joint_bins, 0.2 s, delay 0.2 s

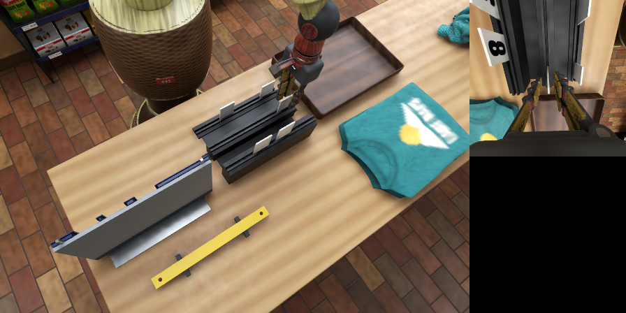R joints -43 13 36 100 0 31 -67, 394 343 906, 0 0 -100, -94 -35 0, 28. Torso joints 254. Camera 830 49 1627, -37 13 -92, 21 98 6

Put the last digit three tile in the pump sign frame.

128 128 128 128 128 128 128 0 128
